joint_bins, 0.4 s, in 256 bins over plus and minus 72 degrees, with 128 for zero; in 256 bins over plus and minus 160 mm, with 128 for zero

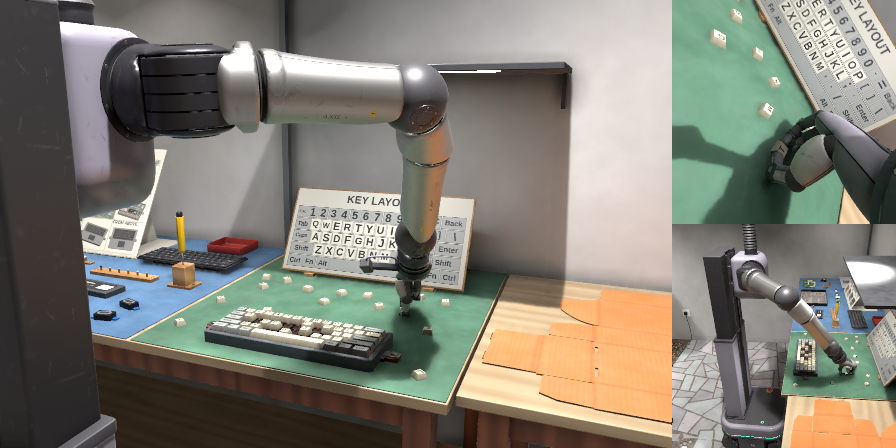R joints 94 50 32 82 5 2 -77, 526 -281 1, -1 0 -100, 95 32 -1, 6, tips 14 25 90, 15 51 91, 6 36 56, -8 35 50. Torso joints 807. Base. Camera -497 -587 421, 89 39 -22, 40 -92 -1

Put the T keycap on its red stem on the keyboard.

145 129 120 167 152 181 143 9 128 128 128 128 128 128 128 128 128 128 128 128 127 128 128 128
